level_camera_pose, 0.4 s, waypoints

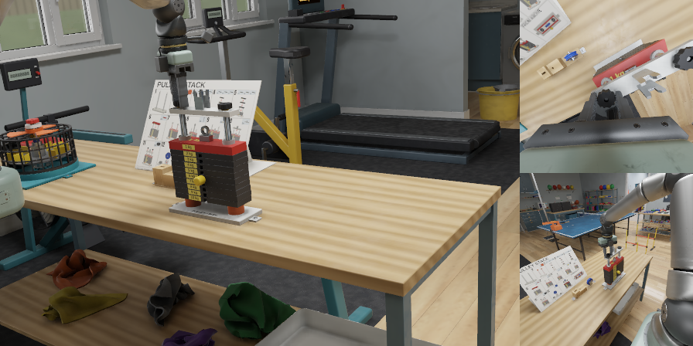R -214 237 1468, 0 100 0, 49 0 -87, 33. Base. Camera 1294, -3 28 96, 100 9 0
R447559617500600500549500413033 B500500500

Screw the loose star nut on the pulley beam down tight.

R447559617500600500512500401000
